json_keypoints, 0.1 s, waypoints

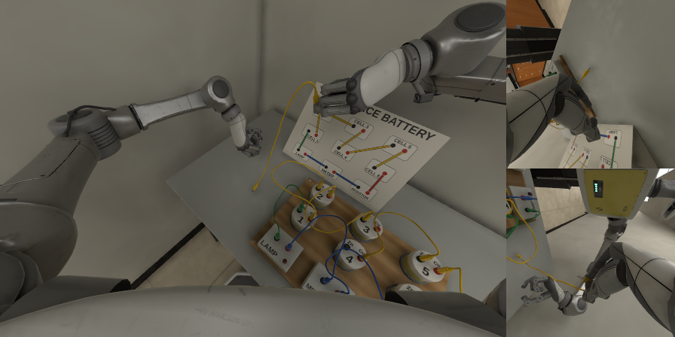R 485 -126 380, 49 69 -53, -82 58 0, 0, tips 18 41 122, 19 62 123, 7 48 71, -11 45 64. L 594 -9 130, 28 -76 -58, 86 -7 51, 13, tips 16 -30 122, 18 -71 124, 7 -47 80, -11 -43 71. Base. Camera 129 1 618, 59 2 -81, 4 -100 0
{"right": {"points": [426.7, -208.9, 443.5, 493.3, -131.4, 379.8, 477.0, -119.9, 379.8], "thumb": [18.0, 40.7, 122.2], "index": [19.0, 62.1, 123.5], "middle": [6.6, 47.6, 71.1], "ring": [-10.9, 44.8, 63.9]}, "left": {"points": [561.0, 82.7, 200.3, 608.3, -10.3, 138.7, 580.2, -7.8, 122.2], "thumb": [16.3, -30.1, 122.0], "index": [18.2, -70.8, 123.6], "middle": [7.1, -47.2, 80.2], "ring": [-10.6, -43.3, 71.4]}, "base": [0.0, 0.0, 0.000]}

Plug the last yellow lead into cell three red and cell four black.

{"right": {"points": [427.4, -208.3, 443.1, 494.5, -131.5, 379.1, 477.5, -119.4, 379.2], "thumb": [17.0, 43.7, 121.2], "index": [19.2, 59.5, 123.0], "middle": [6.6, 47.7, 71.3], "ring": [-10.9, 44.8, 64.0]}, "left": {"points": [561.0, 82.7, 200.4, 608.4, -10.3, 138.9, 580.2, -7.8, 122.3], "thumb": [16.6, -29.9, 122.1], "middle": [7.1, -47.2, 80.3], "ring": [-10.6, -43.3, 71.5]}, "base": [0.3, 0.1, 0.001]}
